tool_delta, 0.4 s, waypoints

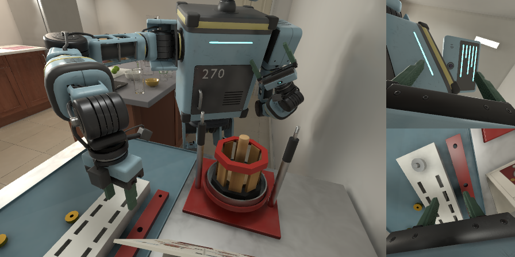R -152 355 291, 0 100 0, 91 0 -42, 54. L 272 102 717, -61 -79 4, 71 -56 -42, 110. Base. Camera 1337, 2 50 87, 100 -3 0

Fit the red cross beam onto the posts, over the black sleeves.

R499500500 L501500500 B487475563
